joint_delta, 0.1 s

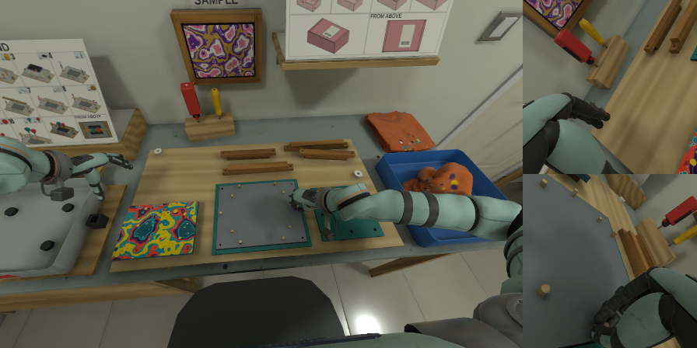R joints 40 66 -65 130 41 -54 55, 375 -143 39, 10 2 -99, 70 71 8, 3, tips 13 30 104, 18 43 104, 3 48 105. L joints 73 104 -85 127 80 -37 43, 425 339 167, 0 0 -100, -94 35 0, 81, tips 13 10 103, 18 -89 104, 3 -90 105. Torso joints 262. Base. Camera 124 -6 579, 58 -6 -81, -8 -100 1

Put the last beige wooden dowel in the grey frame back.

R500500500500500500500516t500491501i500512501m500509500 B500500500
